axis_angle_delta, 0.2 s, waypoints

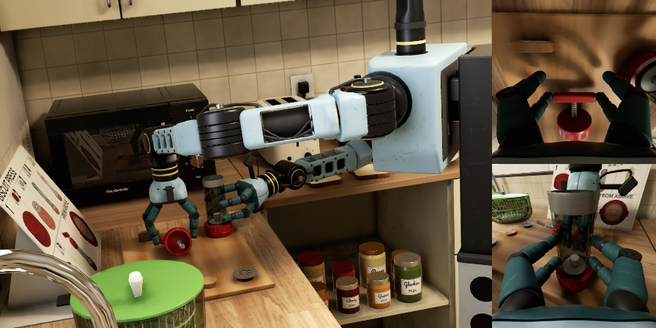R 486 147 75, 45 88 -13, 89 -45 0, 42, tips 19 -29 130, 19 29 131, -19 29 131, -19 -29 131. L 557 239 40, 0 0 -100, -74 -67 0, 80, tips 19 48 131, 19 -48 131, -19 -42 132, -19 43 132. Base. Camera -326 1441 589, 47 -84 -26, -88 -46 -10

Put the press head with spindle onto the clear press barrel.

right position: 0.0 0.0 0.0; gripper: 2.8; thumb: 0.0 1.7 -0.5; index: 0.0 -2.7 -1.0; middle: 0.0 -2.9 -1.1; ring: 0.0 2.7 -0.9
left position: 0.0 0.0 5.7; rotation: 0.00 0.52 0.86 0.1; gripper: 8.0; thumb: -0.1 0.1 0.0; index: 0.0 0.0 0.0; middle: 0.0 0.5 0.0; ring: 0.0 -0.4 0.0
base: 0.0 0.0 0.0
